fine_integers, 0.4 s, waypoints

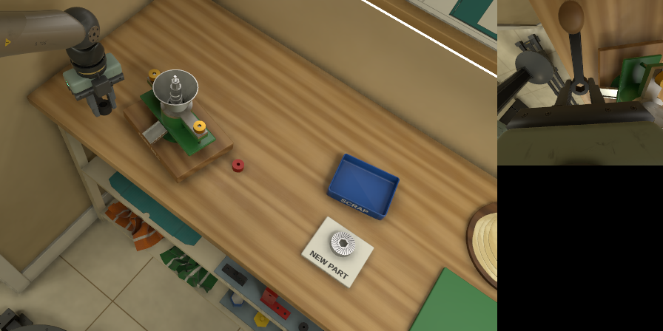R 601 116 128, -4 -11 -99, 96 -28 0, 30. Base. Camera 228 -472 1052, 44 23 -87, 60 -79 10
60102,11579,12801,24605,18416,-1442,3049,0,0,0

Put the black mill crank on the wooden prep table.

59798,11967,3748,24202,18929,-1374,2050,0,8,0
